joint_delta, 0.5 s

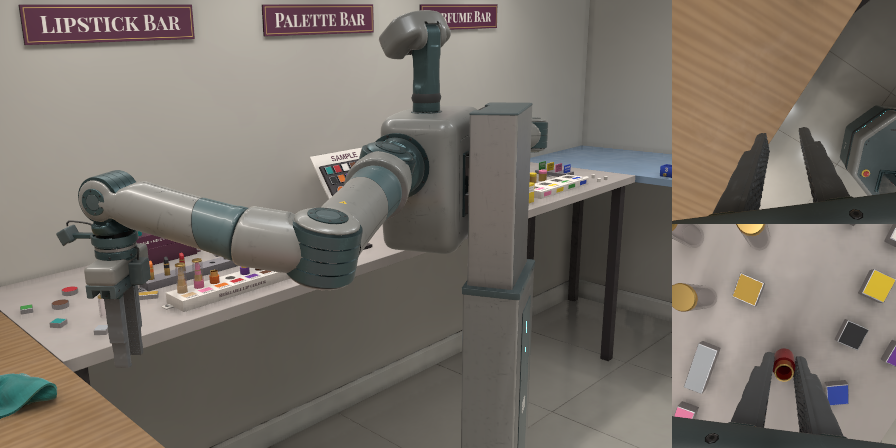R joints 102 117 -104 102 -96 88 -93, 229 -746 33, 0 0 -100, -98 18 0, 23. L joints 107 103 -96 100 -92 102 12, 341 713 138, 0 0 -100, 26 -97 0, 36. Torso joints 686. Base. Camera -384 1532 622, 38 -89 -26, -92 -39 -3

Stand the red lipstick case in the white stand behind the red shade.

R486488627523536612477477 L501499502499500502500500 T499 B500500500
